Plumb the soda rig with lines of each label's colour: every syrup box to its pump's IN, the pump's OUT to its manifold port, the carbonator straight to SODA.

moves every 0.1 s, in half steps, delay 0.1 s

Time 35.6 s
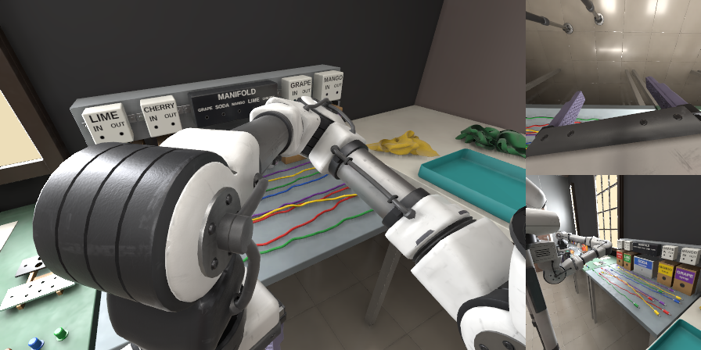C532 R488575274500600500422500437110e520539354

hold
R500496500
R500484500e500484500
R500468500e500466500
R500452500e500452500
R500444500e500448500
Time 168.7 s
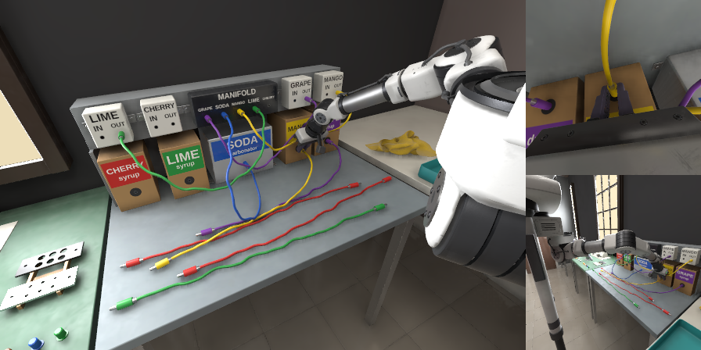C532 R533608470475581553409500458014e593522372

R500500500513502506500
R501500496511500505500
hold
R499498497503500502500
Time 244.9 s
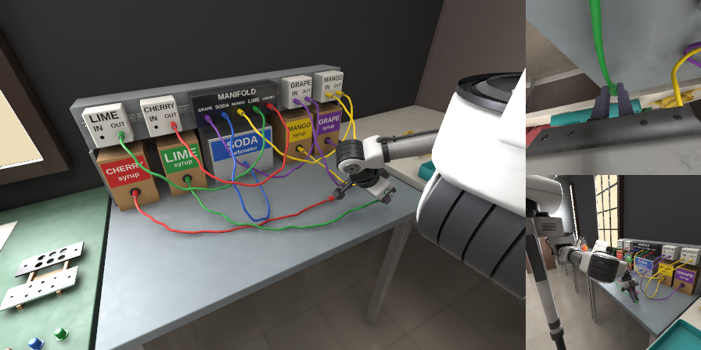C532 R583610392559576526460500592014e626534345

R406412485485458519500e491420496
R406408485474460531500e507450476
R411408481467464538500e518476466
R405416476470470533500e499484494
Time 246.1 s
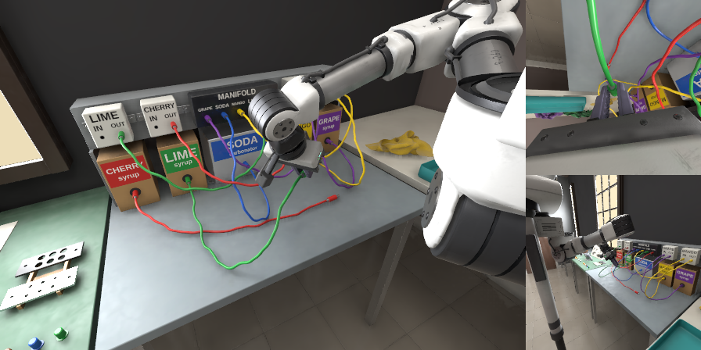C532 R519576376532579553414500551014e583504372

R368468463501472498500e369490517
R367466467500472500500e381492508
R367468472499470502500e390492498
R364468480499470502500e396494492
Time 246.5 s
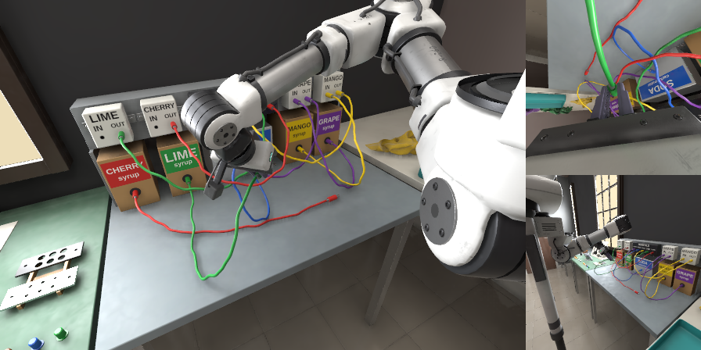C532 R493570369522576560406501534014e555502376

R362472486500468500500e401498488
R360474492500466500500e409500484
R360476496499466502500e417514487
R358478502499464502500
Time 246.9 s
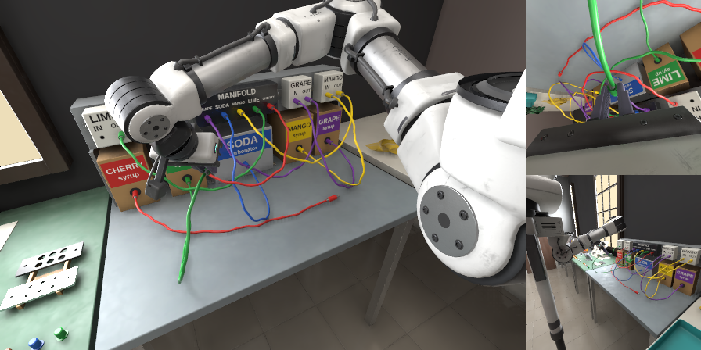C532 R465564365509577564401501513014e534501374

R358482510501460503500
R359488522501458503500
R362492532499458502500e450516485
R364498543500460500500e450520485
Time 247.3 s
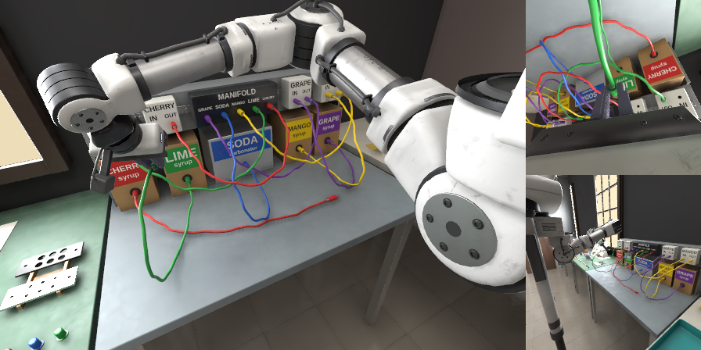C532 R436560367492577563401500487014e520505371

R367500550502464501500e448524484
R372504556501472503500e443530481
R381504557501480503500e439528473
R402506559499486502500
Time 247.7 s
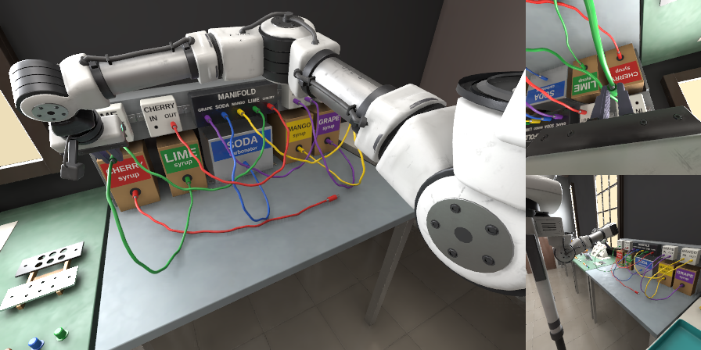C532 R409560376477577560407500464014e508510367

R424508562502492501500
R450512565
R471512560
R491508542
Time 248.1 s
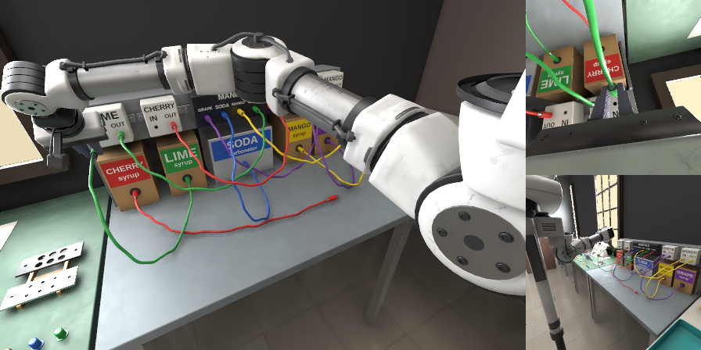C532 R393561387473577558409500458014e498516361

hold
hold
hold
hold
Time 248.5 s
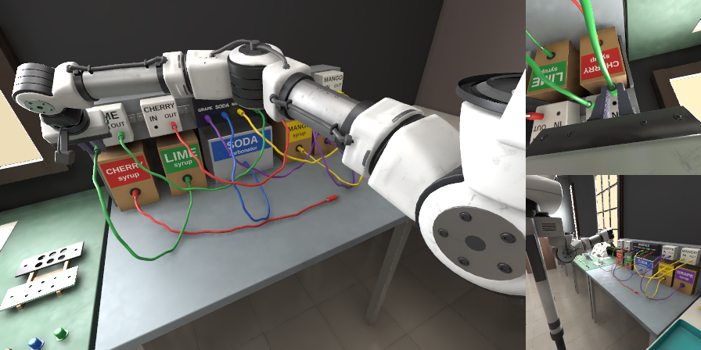C532 R392562392473576559409500458014e497518361

hold
R503488514
R502478528e503488499
R499482533e499490497
R492492529
R489500524
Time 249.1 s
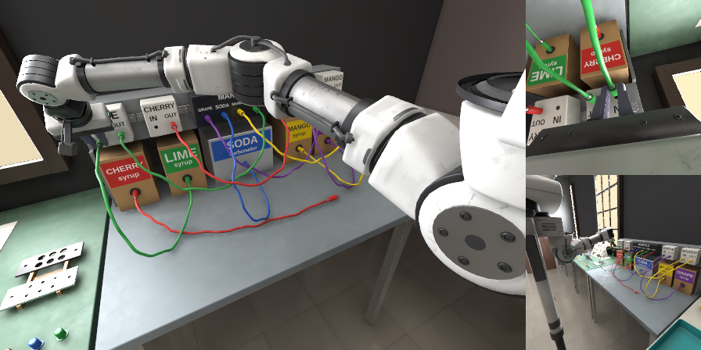C532 R392560396473576559409500458014e497516361

R489500524
R494502515
hold
R498502506
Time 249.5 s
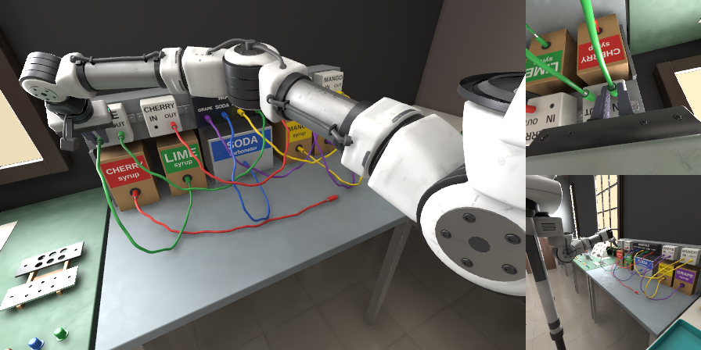C532 R390559400473577558409500458014e495517360

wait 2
R494502513
R490504522
R486506527
R485506533502498501500
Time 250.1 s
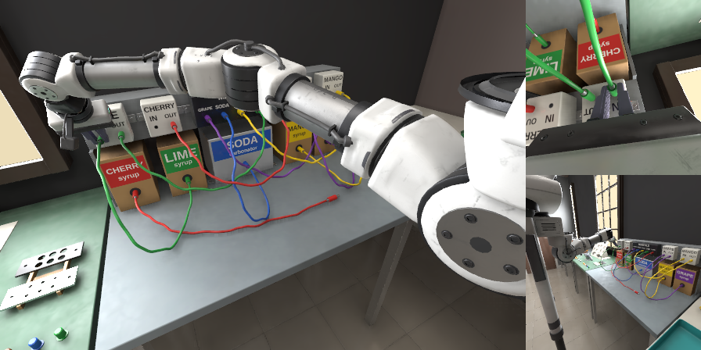C532 R390559401474577558409500459014e494518359

R485504529497498501500
R488502525493500500500
hold
hold
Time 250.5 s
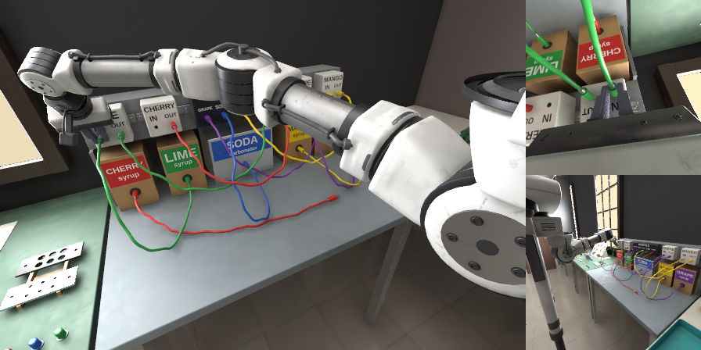C532 R390559402476580554409501458015e492519357

hold
R492500512510498507500
R497500501513498509500
R499500497512498508500
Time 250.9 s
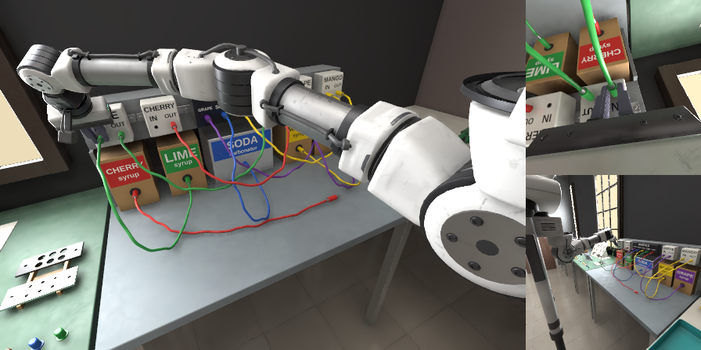C532 R390559402476581554409501459014e492519357

hold
hold
hold
hold
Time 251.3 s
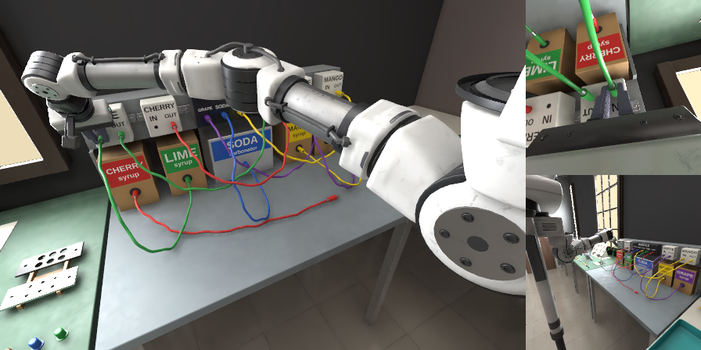C532 R390560402474578557409500458014e494519360

R498498499503500502514
hold
hold
hold
hold
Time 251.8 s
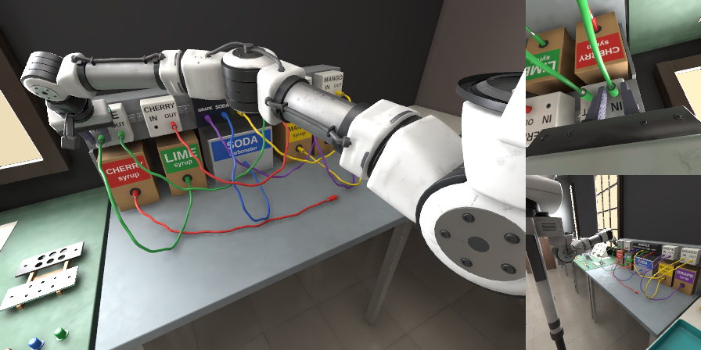C532 R389559401473577558409500458028e495518360

hold
hold
hold
R514472480500502500500e511474502
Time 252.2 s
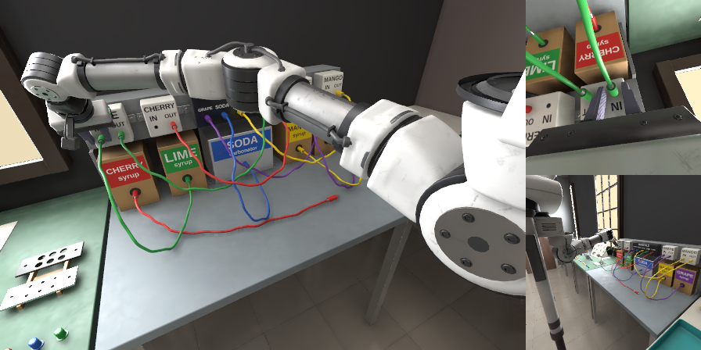C532 R389559402473577558409500458028e495518360

R534446465498504499500e526454508
R570442465498514499500e550448522
R604466479498524499500e570458536
R628486490498532499500e584462540
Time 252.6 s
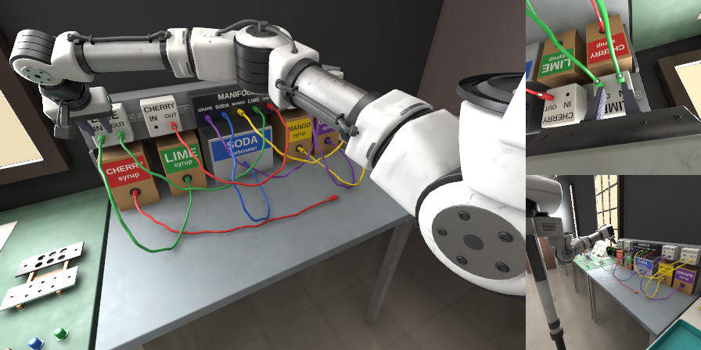C532 R399550396477577559407500464028e500512362

R640496494497536498500e591468538
R648498497496538499500e593472534
R650502496496538499500e593474530
R650506496494538498500e594478525
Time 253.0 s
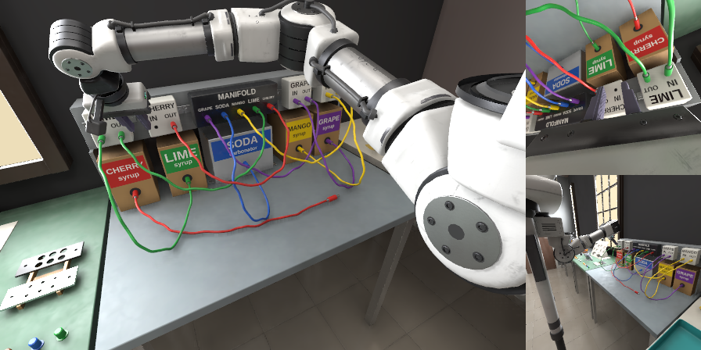C532 R426549394491578562401499486028e518505370

R651510492494538498500e595482521
R649512491494538498500e598488516
R649514491496538499500e599492512
R649516491496538499500e602494507
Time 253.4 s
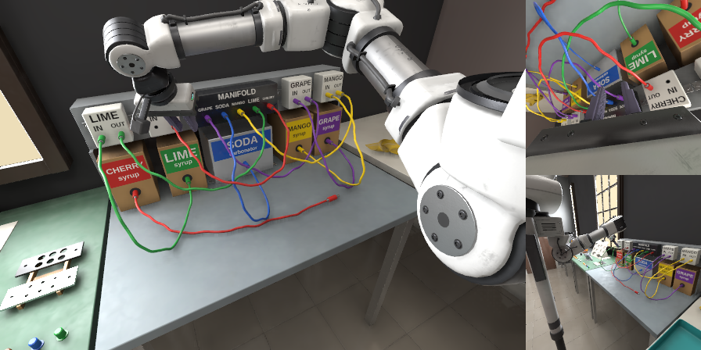C532 R456551393506580559401499512028e538501374

R649518491496536499500e605496502
R647524494493538500500e608502498
R645530500492538502500e608510494
R645536504492540502500e612516489
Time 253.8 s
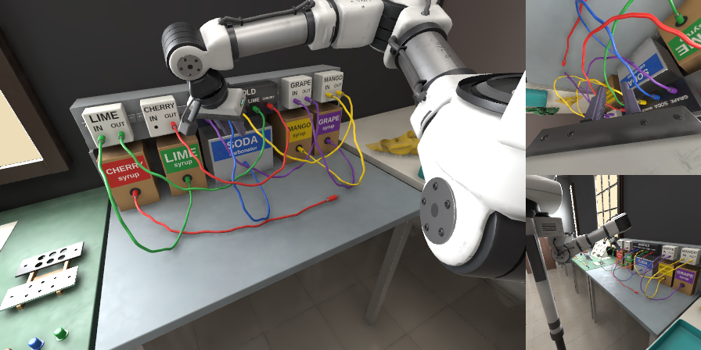C532 R485555391520582553407499536028e559500375

R642542508493540503500e613522483
R639546510493538503500e612524475
R636552510493538503500e611528469
R626564514492536504500e603536466
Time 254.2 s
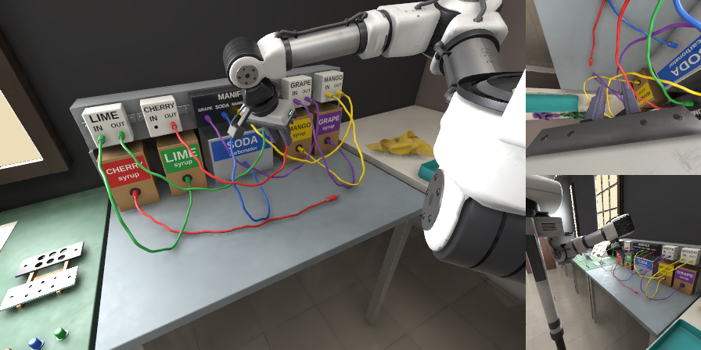C532 R513564393531585543419500559028e582504372

R616576518494532505500e594544465
R606586522494530505500e584548465
R600590524493528507500e575552464
R580598528493522507500e560556473
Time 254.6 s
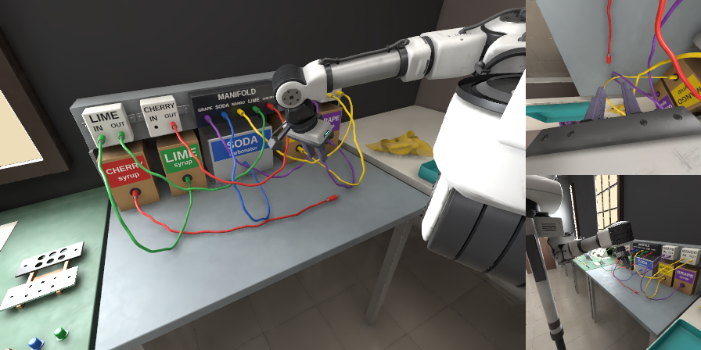C532 R537580396536588531435500576028e601512365

R561608532495516507500e543562483
R541616535495510507500e522566496
R531610536497508505500e512562501
R519570522498504503500
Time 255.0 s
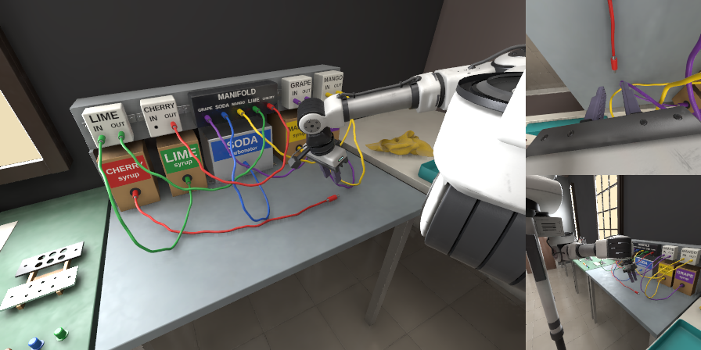C532 R549602403534591523443500582028e610525361

R506526509
R499500502
hold
hold
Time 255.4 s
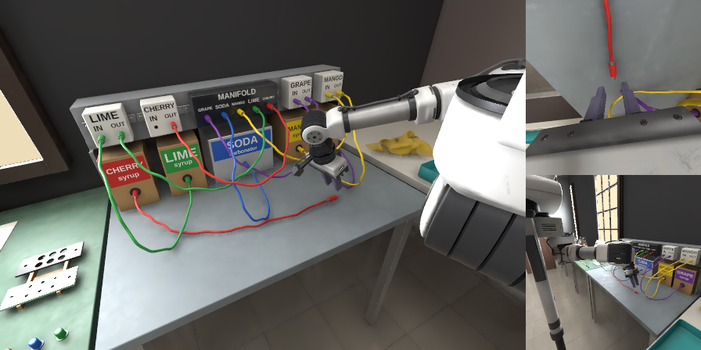C532 R550608405534591523444500583028e611530361

hold
hold
R501522503512500482503
R501542506524498465500
R498552506525496464500
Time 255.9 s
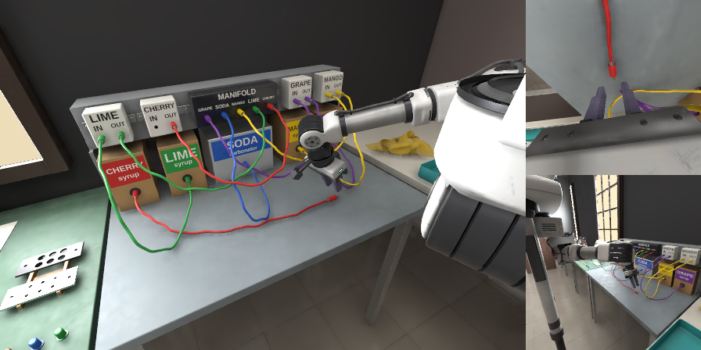C532 R550610405541587527444500583028e609530363

R499548504517498475500e449522535
R501542503509500487500e468520522
R500534500503500495469
R498520499
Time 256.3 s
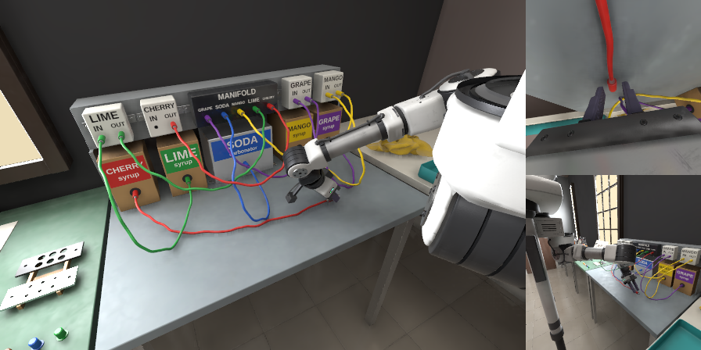C532 R550619406553577536443501582031e598534371

hold
hold
hold
hold
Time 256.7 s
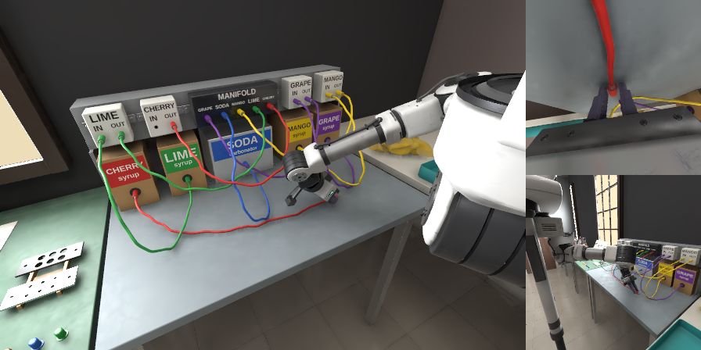C532 R550621406553576537443500582016e598536371

R501502498
hold
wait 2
R505466493
R511432481e523454484
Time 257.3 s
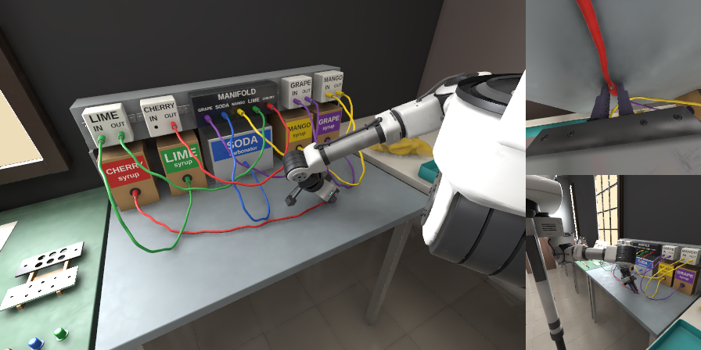C532 R550621406553576536443500582014e598536371

R524424451500498500500e542446471
R530442421500494500500e546456464
R509454412500484500500e534460472
R479450420500472500500
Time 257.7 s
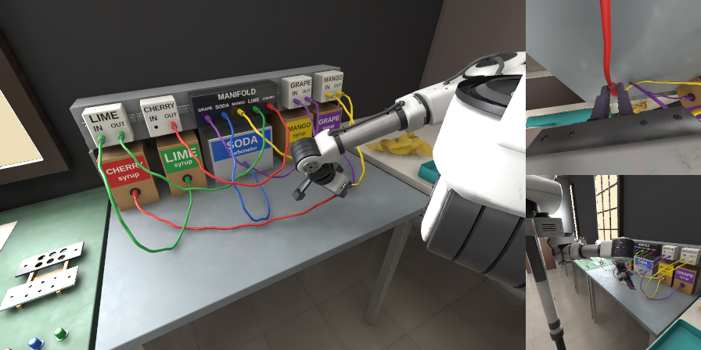C532 R554608395552577538441500580014e605527366

R437440440500464500500
R407428458498464499500e436446529
R389420468498470499500e407428541
R386420468500474500500e399438538
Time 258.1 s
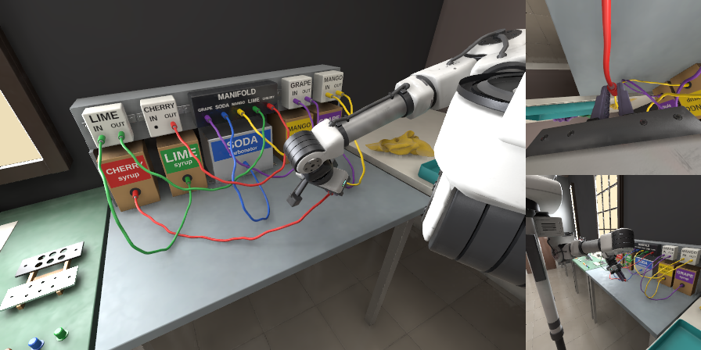C532 R541595384542577549423500564014e601519367

R384424467500478500500e400462536
R384430467500482500500e394476534
R378438470500480500500e388478530
R374444472500476500500e388480523
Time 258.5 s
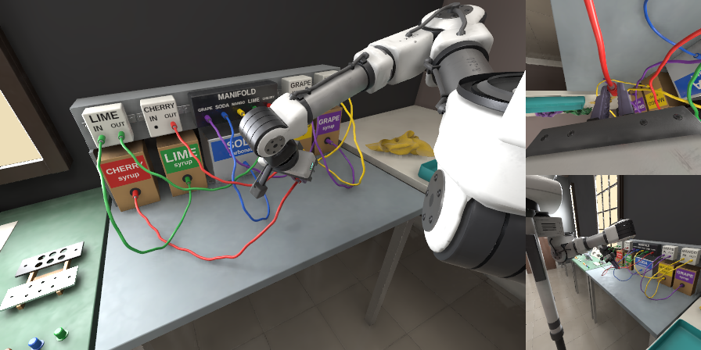C532 R517580377534577555415500553014e581509374

R372446471500466500500e394480513
R374448468500460500500e405480505
R383454466500456500500e418480500
R389460475499456502500e433484495
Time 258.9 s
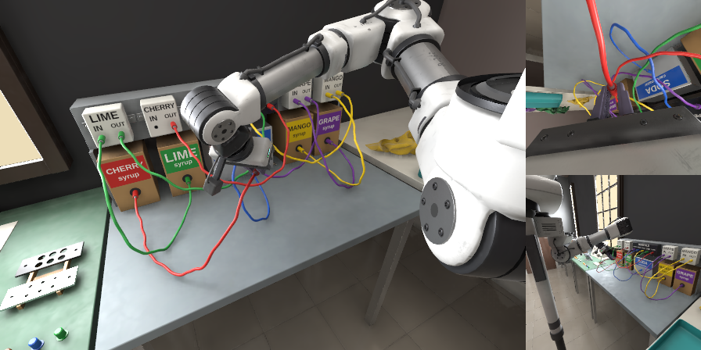C532 R492569371520577561405501531014e559505377

R384466500499456502500e445490496
R374468528499460502500e447498496
R368472548500460500500e452518503
R370476556502460501500e456524504
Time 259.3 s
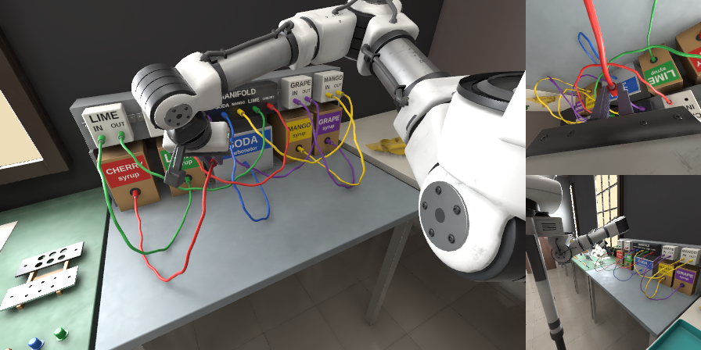C532 R467562372502577564400501502014e546503376

R373486566501460503500e463524504
R377494574501460503500e467520502
R386502582500462500500e469526503
R396508584500466500500e469528503
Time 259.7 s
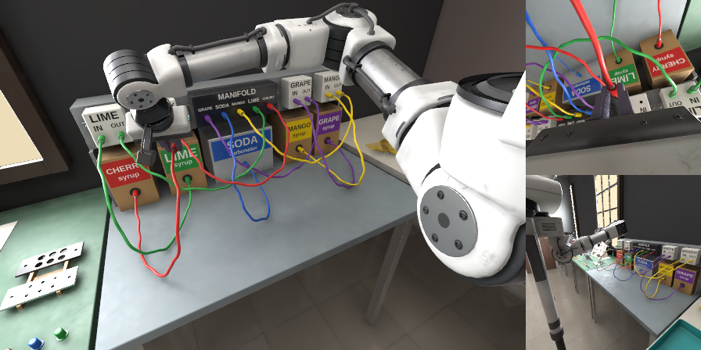C532 R442559385484577562403500475014e537507377

R415510582499474502500e473530504
R434512576501482503500e476528503
R455512569502490501500e482524502
R473514561e487520501
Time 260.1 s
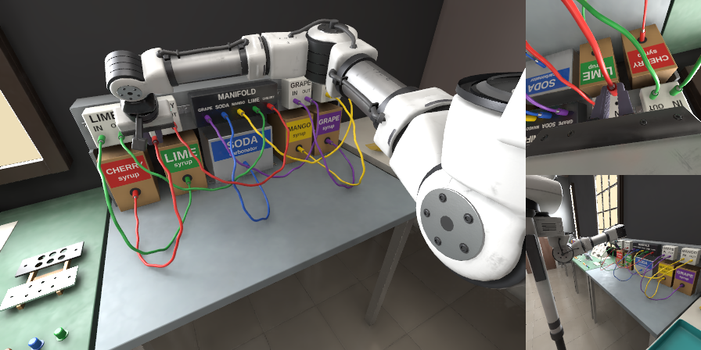C532 R426561400474577558409500459014e530513377

R490510539
hold
hold
R502500501
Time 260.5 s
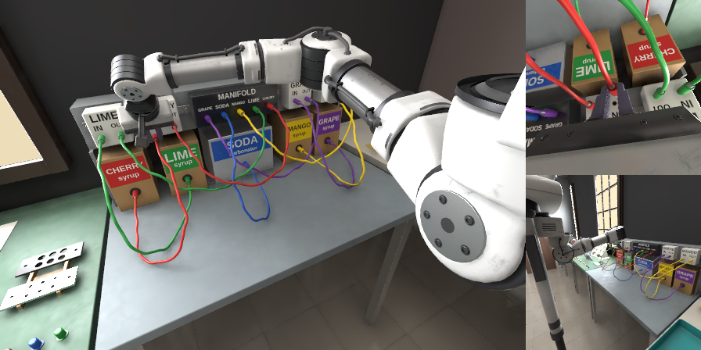C532 R423562407473577559409500458014e528515377

hold
hold
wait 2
R500488514
R501480527
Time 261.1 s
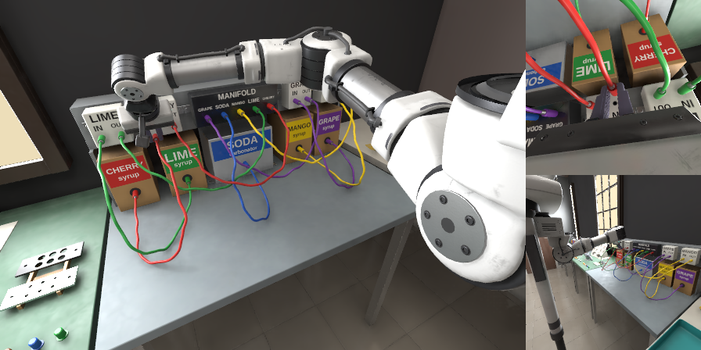C532 R424562407474577559409500458014e528515377

R497482532499500502500
R492492529
R489500527
R489500524
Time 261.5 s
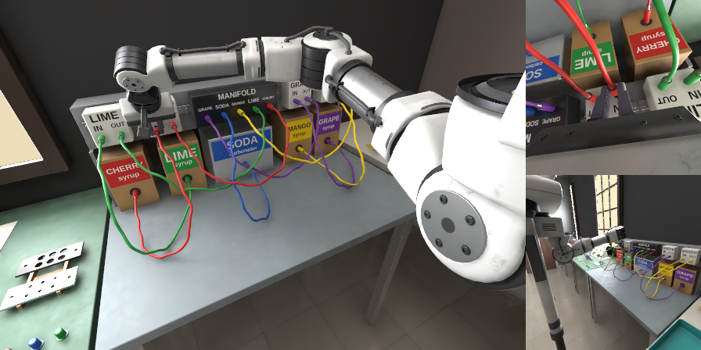C532 R423559413473577558409500458014e528515377

hold
R495502511
hold
R497502505
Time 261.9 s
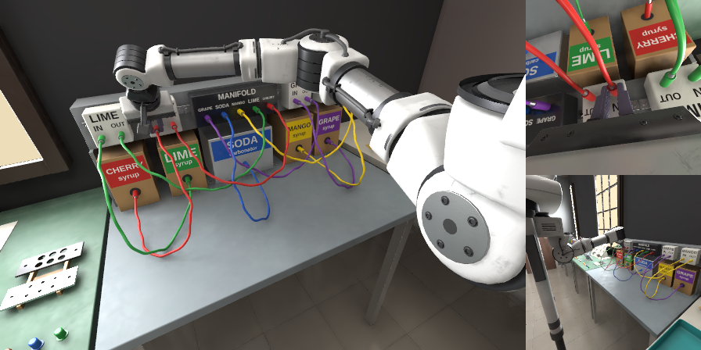C532 R422559415474577558409500459014e527516377

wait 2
R494502513e494496498
R491504520e489498498
R486506527
R485506533
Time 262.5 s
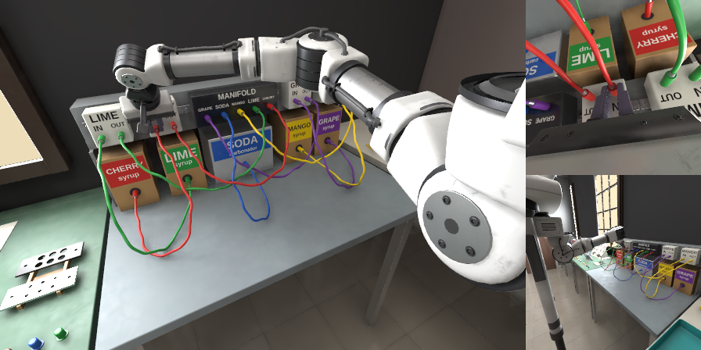C532 R422559416474578558409500459014e526516376

R485504533500498500500
R488502525494498498500
hold
hold
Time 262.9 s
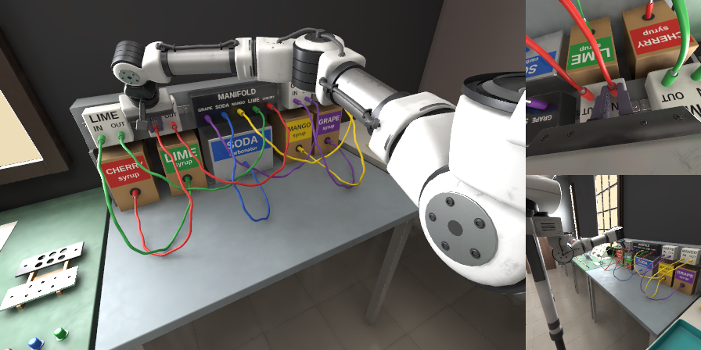C532 R421559417476580555409501458015e524516376

hold
R493500510510500507500
R500500500513500509500
R499500497512500508500
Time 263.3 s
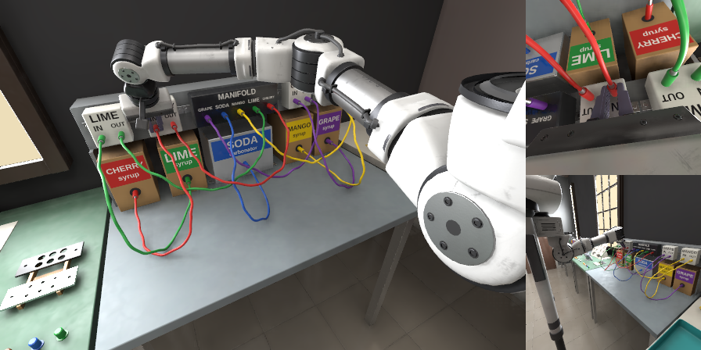C532 R421559417476580554409501458014e524516376

hold
R499498497
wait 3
R499498497502500501514
hold
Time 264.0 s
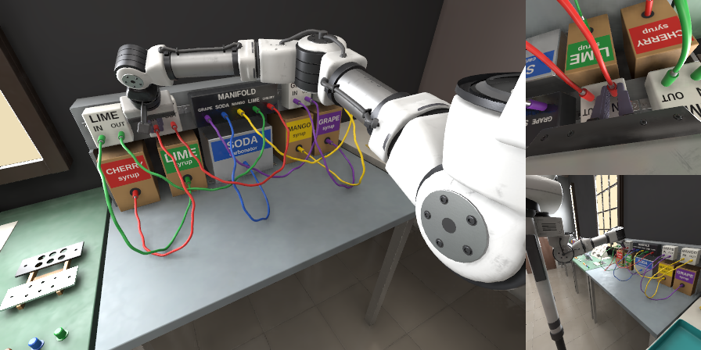C532 R421559417473577558409500458014e526516377

hold
hold
hold
hold
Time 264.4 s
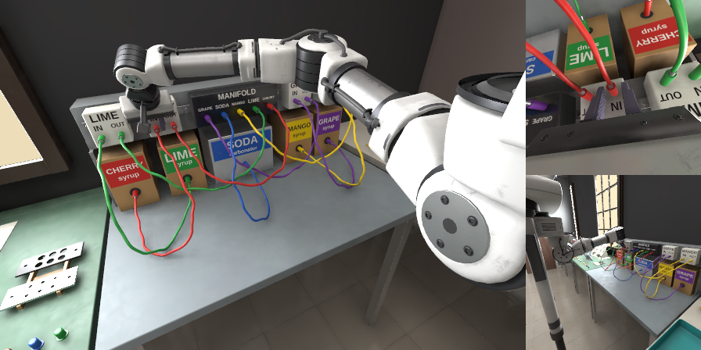C532 R421559416473577558409500458028e526516377

hold
hold
R511474483e509476497
R526448465
R552438453498500499500
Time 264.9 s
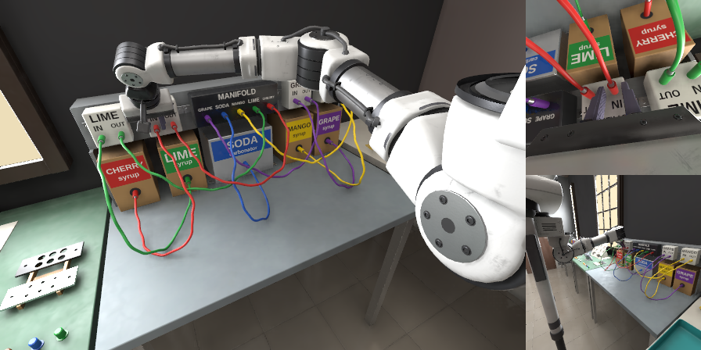C532 R422556414473577558409500458028e527515377

R576450453495500497500
R596464454493500495500
R611470455491500496500e597494511
R619474453491502496500e603506509
